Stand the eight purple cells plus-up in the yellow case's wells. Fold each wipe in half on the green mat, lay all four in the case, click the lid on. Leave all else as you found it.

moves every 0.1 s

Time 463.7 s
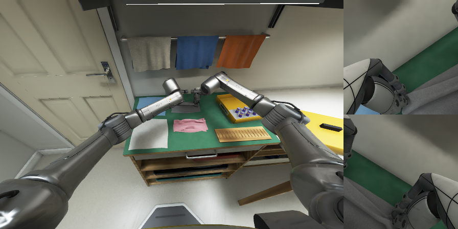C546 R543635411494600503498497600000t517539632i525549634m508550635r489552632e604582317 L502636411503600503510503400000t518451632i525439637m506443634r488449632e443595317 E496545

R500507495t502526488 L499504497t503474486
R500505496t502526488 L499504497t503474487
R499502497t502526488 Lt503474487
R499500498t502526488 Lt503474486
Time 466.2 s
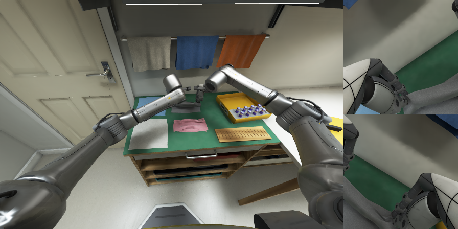C546 R544622400493600503498497600000t517539632i525549634m508550635r489552632e613576314 L503625401503600504510503401000t518451632i525439637m506443635r488449632e437596317 E496545

Rt502526488 Lt503474487
Rt502526488 Lt503474486
Rt502526488 Lt503474486
Rt502526488 Lt503474486
Rt502526488 Lt503474487
Rt502526488 Lt503474487
Rt502526488 Lt503474487
Rt502526488 Lt503474486
Rt502526488 Lt503474486
R499502499t502526488 L499501499t503474486
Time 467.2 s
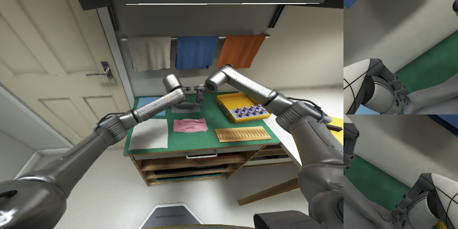C546 R544622399493600502498497600000t517539632i525549634m508550635r489552632e613576313 L503625401503600503509503400000t518451632i525439637m506443635r488449632e438596317 E496545

R499506500t502526488 L499505499t503474486
R499510501t502526488 L499509499t503474487
R499512501t502526488 L499510500t503474487
R499512502t502526488 L499509501t503474486
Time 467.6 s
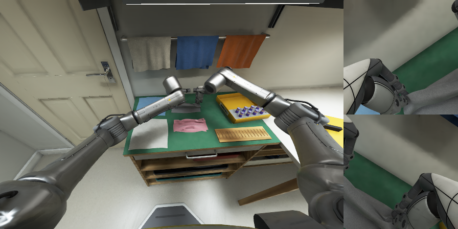C546 R544626400493600502498498600000t517539632i525549634m508550635r489552632e612578313 L503628401503600503510503400000t518451632i525439637m506443635r488449632e438597316 E496545

R499510503t502526488 L499509502t503474486
R499508506t502526488 L499507505t503474486
R499506509t502526488 L499505507t503474486
R498504510t502526488 L499503509t503474487
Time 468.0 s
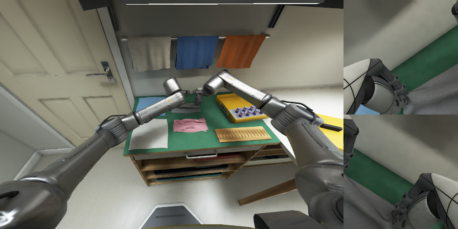C546 R544631403493600502498498600000t517539632i525549634m508550635r489552632e610580314 L503632403503600503509503400000t518451632i525439637m506443635r488449632e439598316 E496545

R499503511t502526488 L498503509t503474487
R498504511t502526488 L498503509t503474486
R498504510t502526488 L498503509t503474486
R499505510501500499500t502526488 L499503509t503474486
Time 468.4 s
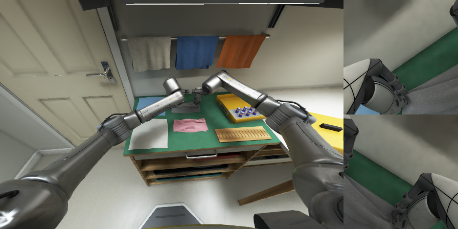C546 R543633408493600502498498600000t517539632i525549634m508550635r489552632e607581316 L503634408503600503510503400000t518451632i525439637m506443635r488449632e442596317 E496545

R499505510t502526488 L499504508t503474486
R498505510t502526488 L499504508t503474486
R498505510t502526488 L498504509t503474486
R498505509t502526488 L498504508t503474487
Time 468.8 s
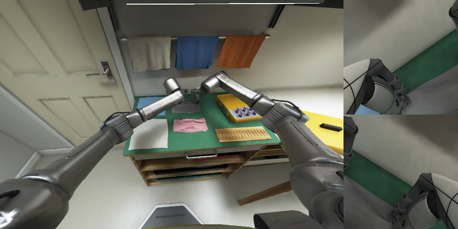C546 R543635413494600502498497600000t517539632i525549634m508550635r489552632e603581318 L503636412503600503509503400000t518451632i525439637m506443635r488449632e444594318 E496545

R499506508t502526488 L499505506t503474487
R499504505t502526488 L499504503t503474486
Rt502526488 Lt503474486
R499500499t502526488 Lt503474486
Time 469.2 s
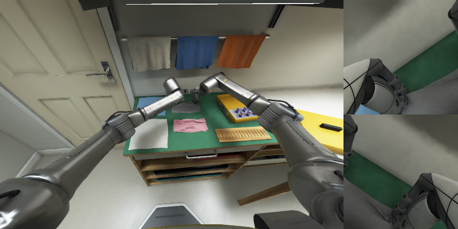C546 R543638415494600503498497600000t517539632i525549634m508550635r489552632e601582319 L503637414503600503509503400000t518451632i525439637m506443635r488449632e446594318 E496545

Rt502526488 Lt503474486
Rt502526488 Lt503474486
Rt502526488 Lt503474487
Rt502526488 L499499499t503474487
R499499499t502526488 L499500499t503474486
R499500499t502526488 Lt503474486
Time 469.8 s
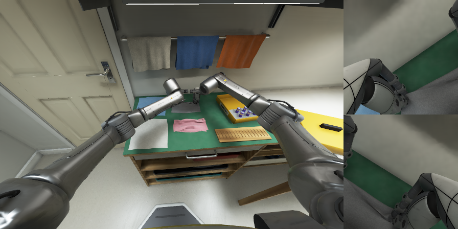C546 R543638415494600503498497600000t517539632i525549634m508550635r489552632e601582319 L503638414503600503509503400000t518451632i525439637m506443635r488449632e446594318 E496545

R499500499t502526488e495506501 L499501499t503474486
Rt502525490i495485493 L499501498t502476487i496524490r500499500
R499500498t501517495i498494497m498498498r500503500 L499500497t501486494i498516494m500504498r500496500
R499499497t500507500i500507502m499505500r500507500 L499499496t499501500i499506497m500499500r500492500
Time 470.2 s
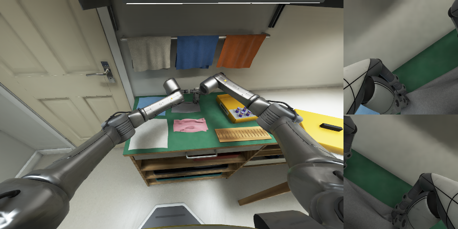C546 R543638415494600503498497600000t517540633i525549634m508551635r489552632e601583319 L502638414503600503509503400000t518452632i525440637m506443635r488448631e446594318 E496545

R500500496t500499502i501513502m500512501r500508500 L500499496t498510502i500496499m500493501r500492500
R500499496t500500501i500509500m499507500 L500499496t498509502i499500498m500496500r500494500
R500499496t499495501i500509499m499509500r500506500 L500499496t498511502i499496499m500494500r500494500
Rt499497501i500503500r500503500 L499499496t499504501i500498500m500498500
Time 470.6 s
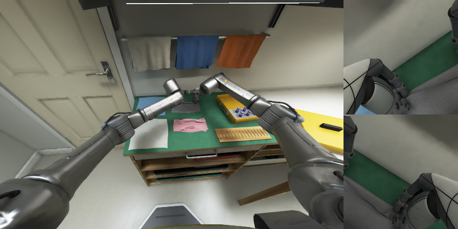C546 R543638414494600503498497600004t517541634i525562635m506561635r489561631e602583318 L503638413503600503509503400007t517461634i525438635m506438635r488439631e445595317 E496545

R499499496t499494501i500504501m500507501r500505500 L499499496t499506500i500495500m500495500r500494500
R499499496t499494501m500503501r500504500 L499499496i500497500m500498500r500497500
R500499496t498491500i500505500m500504500r500507500 L499499496t499508500i500495500m500495500r500495500
R500500496t499495500i500501500m501500500r500502500 L500499496t499505500i500498500m500498500r500498500
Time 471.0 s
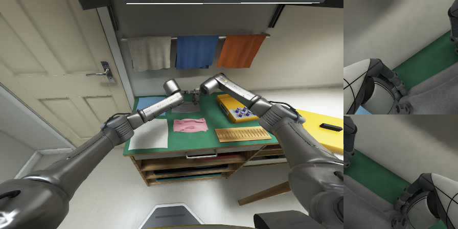C546 R543638413494600503498497600016t516535635i525566636m506567635r489567631e602583318 L503638412503600503509503400017t516467634i525433635m506433635r488433631e445596317 E496545

Rt499493500i500504500m500503500r500504500 L500499496t499507500i500496500m500495500r500495500
R499499496i500502500m500501500r500502500 L499499495m500497500
R499499496t499491500i500505500m500505500r500505500 L499499496t499508500i500494501m500494501r500494500
R500500496t499495500i500502500m500502500r500502500 L499499496t499505500i500497500m500497500r500497500
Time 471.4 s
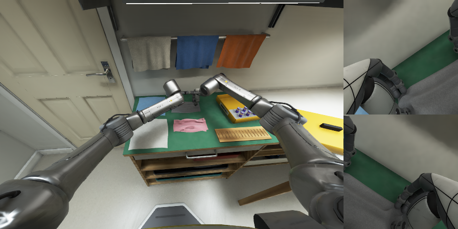C546 R543638412494600503498497600025t515529634i525570636m507570635r489571631e603583318 L503638410503600503510503401029t515474634i525428635m507428635r488427631e444597317 E496545

R500500496t499493500i500504500m500504500r500504500 L499499496t499507500i500495500m500495500r500495500
R500499496t499496500 L499500496t499504500i500497500m500497500r500497500
R499499496t499492500i500505500m500505500r500506500 L499500496t499506499i500494500m500495500r500495500e499497501
R499500496t499495500i500503500m500503500r500503500 L500499496t499504500i500497500e499497501
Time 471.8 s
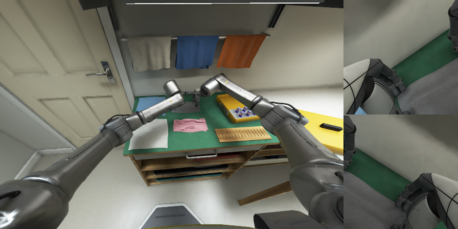C546 R544638411494600503498497600035t514523634i525575636m507574635r489575631e604583317 L503638409503600503510503400040t514479634i525423635m507423635r488422631e443597317 E496545

R499499496t499493500i500505500m500505500r500505500 L499499496t499507500i500495500m500495500r500495500
R499499496t499496500i500503500r500502500 L499499496t500502500
R499499497t499492500i500505500m500507500r500505500 L499499496t499503500i500495500m500496500r500495500
R499499497m500507500 L500499496m500497500r500497500
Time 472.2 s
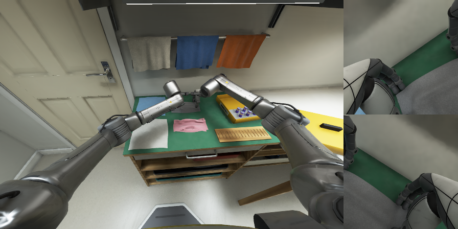C546 R543638410494600503498497600044t513519634i525580636m507579635r488580631e605583317 L503638408503600503510503400050t513483633i525417635m507417635r488417631e442597316 E496545

Rm500506500
Rm500504500 Lt500501501
Rt500499500
Rt500503500i499497499r500498500
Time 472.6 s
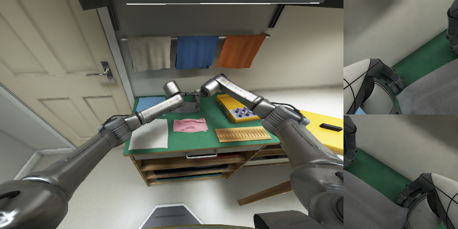C546 R544638409494600503498497600052t513515634i525582636m507586635r488583631e605583316 L503638408503600503509503400052t513484634i525415635m507415635r488415631e442598316 E496545

Rt501511500i499493499m500497500r500495500 Lt500502500i500498500m500498500r500498500
Rt501517498i499491498m500495499r500495500 L499500497t500503500
Rt501514498 Lt499504500i500497500m500497500r500497500
R499499498t500506499i500497500m500496500r500496500 L499500496t499505500i500497500m500497500r500497500
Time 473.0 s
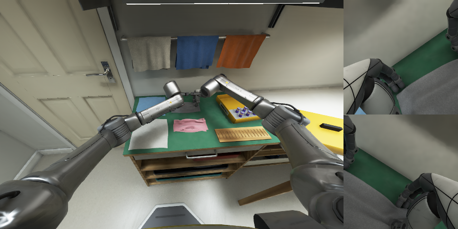C546 R543638409494600503498497600030t515530632i524573634m507581634r489578631e605583316 L503638407503600503509503400056t513486634i525413635m507413635r488412631e442598316 E496545

Rt499500501
R500499498t498495501i501504501m500500501r500501500 L499500496t499506499i500497500m500497500r500497500
Rt498492501i501507501r500505500 L499500496
R499499498t498488501i500511501m500505501r500510500 L499499496t499507499i500497500m500497500r500496500
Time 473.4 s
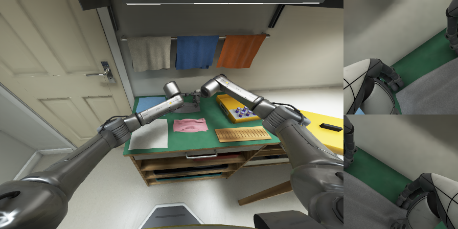C546 R544638409494600503498497600038t515525633i525578635m507581635r488579631e605584316 L503638406503600503510503400065t512491633i525410635m507409635r488409631e441599316 E496545

Rt498489501m500504500 L500499497
Rt498490501 Li500498500
Rt499492500 Lt500498501
Lt500497501
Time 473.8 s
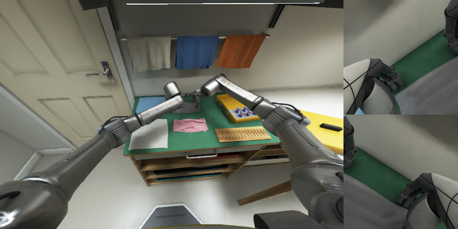C546 R544638409494600503498497600052t513516634i524584636m507584635r488585631e605583316 L503638406503600503509503400070t511494634i525407635m507408635r488406631e441599316 E496545

Lt501496501
hold
Lt501497500
Rt500499500
hold
R499498499t500499501m500501500 L499498499m500499500
R499493499t500500501 L499494499
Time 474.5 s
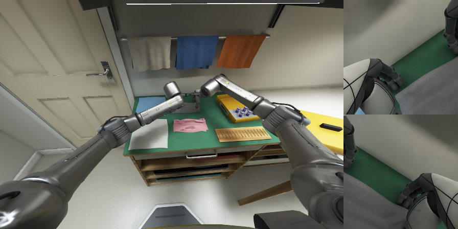C546 R543638409494600503498497600054t513514634i524584636m507585635r488585631e605583316 L503638406503600503509503400066t512490634i525407635m507408635r488406631e441599316 E496545

R499487498t500499501i500502500m500501500r500501500 L498488498t500501500i500499500m500499500
R498482496t500501500m500501500 L498482496
R496481491501500500500t500499499i500503500m500503500r500503500 L497480492t500502500i500499500m500499500r500499500
R490484480502500500500 L492484481
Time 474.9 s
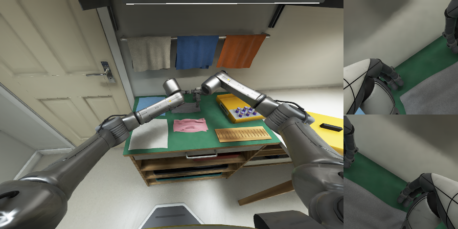C546 R543632407494600503498496600056t513514634i524586636m507586635r488587631e607581316 L503632404503600503509503400068t512491634i525406635m507407635r488406631e439598316 E496545

R486489469503500500500i500502500r500502500 L487489471i500499500m500499500
R482493462503500500500t500498500i500503500m500503500r500503500e510506491 L484493463t500501500
R481495459504500500500m500502500r500502500 L483494461t500501500m500499500r501499500e474514489
R480495459504500500500t499496500i500504500m500504500r500504500 L484495460e475513488
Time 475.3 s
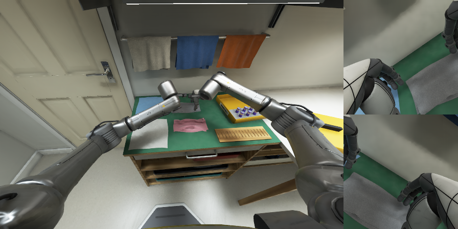C546 R536629394494599509498491600061t512512634i524590636m507590635r488590631e612582312 L497628391503600504510504401070t512492634i525406635m507406635r488405631e429604312 E496545

R480496459503500500500t500498500i500501500m500501500r500502500 L484495460t500501500i500499500r500499500
R480496460503500500500t499496500i500504500m500504500r500504500 L484495460
R482498461503500500500t500498500i500502500m500502500r500502500 L483495460t500501500m500499500r500499500
R486503467502499500500t499497500i500504500m500504500r500503500 L483495459
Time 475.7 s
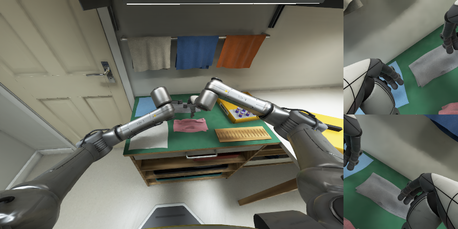C546 R529627378494599515498485599068t512509634i524593636m507593635r488594631e614584310 L491626375503600504510504401072t511493634i525405635m507405635r489404631e420610306 E496545

R492510475r500502500 L484496460e482510486
R496516482500500500500 L489497460e486509487
R499517487t500499500 L493498462e492510489
R499514491 L497499466e496510490
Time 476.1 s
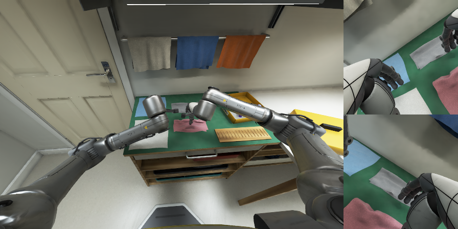C546 R527633370493598516498484599072t511507634i524596636m507596635r488596631e615588308 L486625359503600504510504401072t511493634i525405635m507405635r489404631e413615300 E496545

R500510495 L499500471
R499506497 L500500478
R500504498 L500500485
R500502499 L500500492
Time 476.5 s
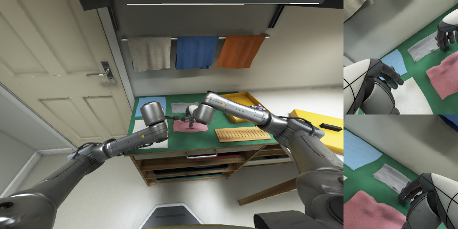C546 R527637369493598516498484599073t511507634i524596636m507596635r488596631e615590307 L486625350503600504510504401072t511493634i525405635m507405635r489404631e413618297 E496545

hold
hold
L499499499
hold
R500500497
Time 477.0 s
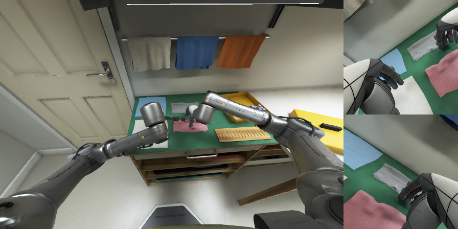C546 R527637369493599515498484599073t511507634i524596636m507596635r488596631e615590307 L486625349503600503509503400072t511493634i525405635m507405635r489404631e413618297 E496545

R500501495
R500501494t500499500
R500500494
R500500494t499496500
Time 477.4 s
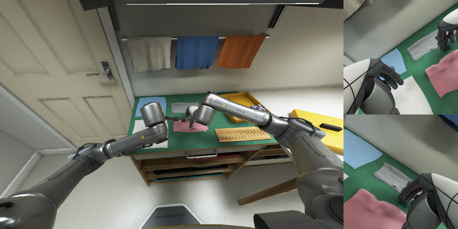C546 R527637367493599516498484599070t512509634i524596636m507596635r488596631e615590307 L486625349503600503509503400072t511493634i525405635m507405635r489404631e413618297 E496545

R500500494
R500501494t499495500
R500501494
Rt499495500
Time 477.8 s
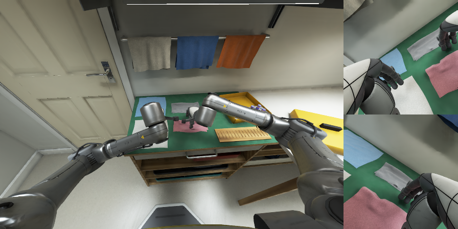C546 R527637365493599516498484599071t512508634i524596636m507596635r488596631e616590306 L486625349503600503509503400072t511493634i525405635m507405635r489404631e413618297 E496545

hold
Rt499495500
Rt499494499
R499499498
R499494498e499501500
